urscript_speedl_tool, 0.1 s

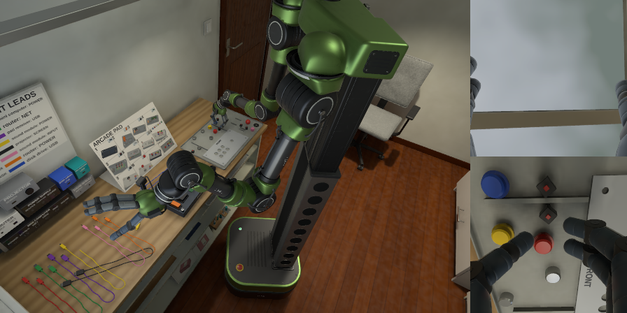R -28 1122 1373, 0 100 -1, 89 0 -45, 28, tips 0 -23 146, 12 22 147, -12 22 147. L -279 619 354, -88 13 -45, 11 99 5, 126, tips 0 75 145, 12 -74 147, -12 -74 147. Base. Camera 1184, 5 72 70, 100 -7 0

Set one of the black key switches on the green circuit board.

speedl(in_tool([0.000, 0.000, 0.000, 0.00, 0.00, 0.00]), a=5) # right
rq_move(199) # right
set_thumb([0.000, 0.000, 0.000]) # right
set_index([0.000, 0.000, 0.000]) # right
set_middle([0.000, 0.000, 0.000]) # right
speedl(in_tool([0.000, 0.000, 0.000, 0.00, 0.00, 0.00]), a=5) # left
rq_move(0) # left
set_thumb([0.000, 0.000, 0.000]) # left
set_index([0.000, 0.000, 0.000]) # left
set_middle([0.000, 0.000, 0.000]) # left
set_base([0.000, 0.000, 0.00])
